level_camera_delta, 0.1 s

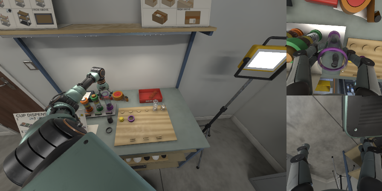R 241 1058 -225, 11 99 9, -79 4 61, 126, tips 0 -75 146, 12 74 147, -12 74 147. L -321 577 597, -1 100 -1, 99 2 14, 42, tips 0 29 145, 12 -30 146, -12 -31 146. Base. Head 35 43. Camera 1599, 0 69 73, 100 0 0

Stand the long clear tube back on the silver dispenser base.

R500500500i500500500 L499500499500557500485t500478492i500517496m500520494 B500500500 E499500
